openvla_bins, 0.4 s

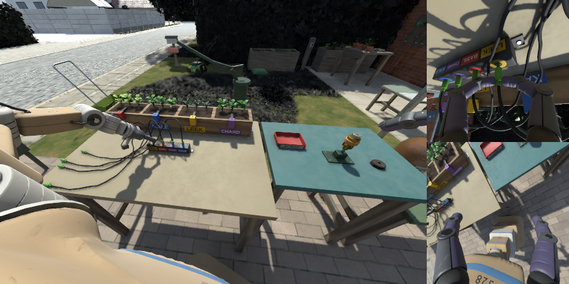R 319 20 191, -4 37 93, 76 61 -21, 126, tips 0 -74 146, 0 74 147. L -321 -16 755, 33 23 92, -85 -36 39, 8, tips 0 14 130, 0 -11 131. Base. Head 29 42. Camera 1361, 0 -74 -67

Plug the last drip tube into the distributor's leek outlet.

128 128 128 128 128 128 255 128 128 128 128 128 128 128 132 132 128 128 128 0 128 125 124 128 131 122 128 128 128 128 128
